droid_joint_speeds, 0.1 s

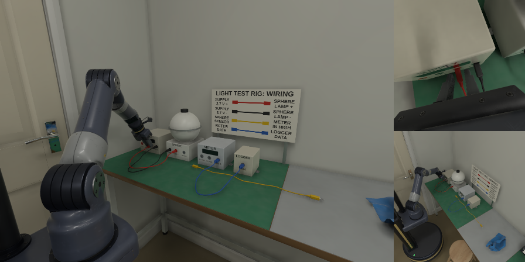R joints -36 50 64 -26 43 52, 620 330 62, 50 0 -86, 0 -100 -1, 25. Torso joints 433. Base. Camera -133 -486 412, 82 51 -24, 53 -85 -2

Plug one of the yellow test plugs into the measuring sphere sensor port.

[-0.05, -0.14, 0.11, -0.01, 0.05, 0.04, 0.78, 0.001, 0.000, 0.000, 0.00]
